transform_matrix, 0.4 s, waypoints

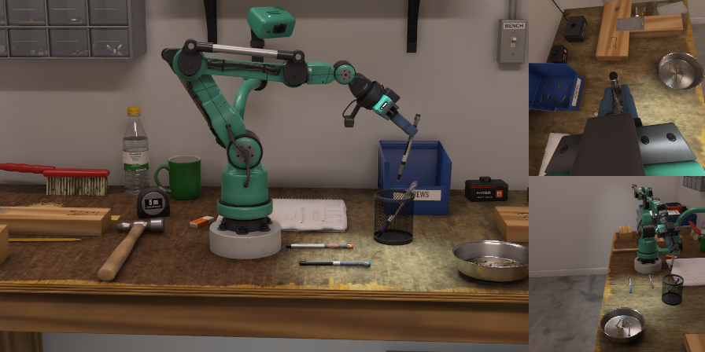R 326 60 1116, 74 17 -65, 22 -97 0, 11. Camera 168 -1687 1456, -7 97 -24, 100 7 -1
matrix: 0.637 0.225 0.738 0.326 0.147 -0.974 0.170 0.060 0.757 0.000 -0.653 1.116; gripper: 0.011

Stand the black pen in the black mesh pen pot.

matrix: 0.638 0.223 0.737 0.320 0.145 -0.975 0.170 0.058 0.756 -0.001 -0.654 1.050; gripper: 0.001
